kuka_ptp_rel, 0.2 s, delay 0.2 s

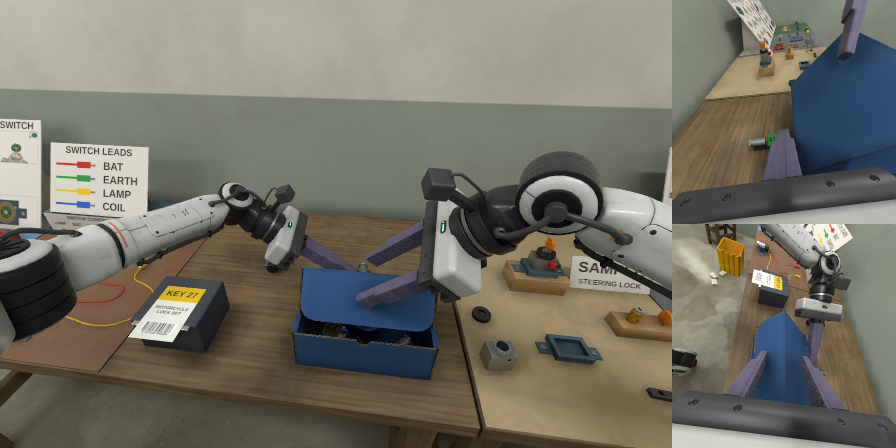R joints 76 36 -67 106 -98 65 -20, 504 9 997, 27 61 -74, 96 -12 25, 62. L joints 78 27 -88 49 -42 61 -81, 631 59 891, 9 -81 -59, -99 -10 0, 0. Torso joints 334. Base. Camera 157 13 1323, 82 12 -56, 15 -99 0

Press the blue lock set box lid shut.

R: PTP_REL {A1 -1.66, A2 0.60, A3 -0.87, A4 1.38, A5 -2.10, A6 -1.32, A7 0.75}
R: GRIP(55.2)
L: PTP_REL {A1 0.00, A2 -0.07, A3 0.00, A4 -0.11, A5 0.00, A6 0.03, A7 -0.02}
L: GRIP(0.1)
